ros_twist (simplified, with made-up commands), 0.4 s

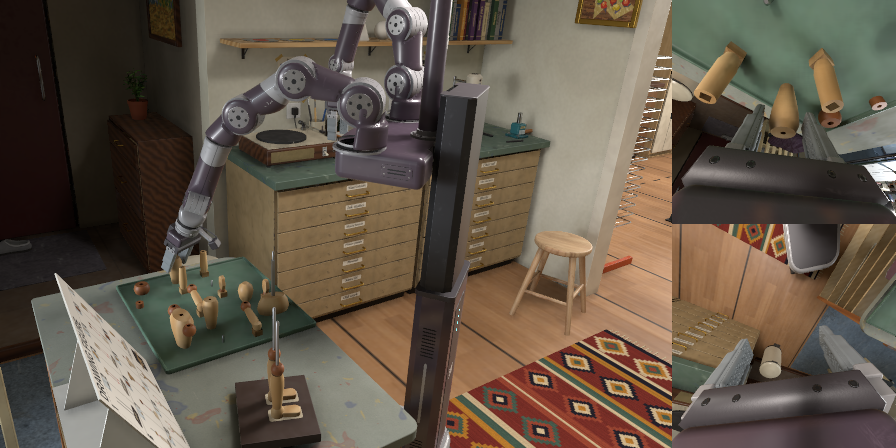R 306 -277 358, 0 0 -100, 0 100 0, 94. L 561 285 71, 42 -2 -91, 7 100 1, 53. Base. Camera -376 1427 799, 34 -86 -39, -92 -38 4

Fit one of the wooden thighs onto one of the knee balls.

right_twist: {linear: {x: 0.000, y: 0.000, z: 0.000}, angular: {x: 0.00, y: 0.00, z: 0.00}}
right_gripper: {position: 0.094}
left_twist: {linear: {x: 0.000, y: 0.000, z: -0.002}, angular: {x: 0.00, y: 0.00, z: 0.00}}
left_gripper: {position: 0.028}
cmd_vel: {linear: {x: 0.000, y: 0.000}, angular: {z: 0.000}}
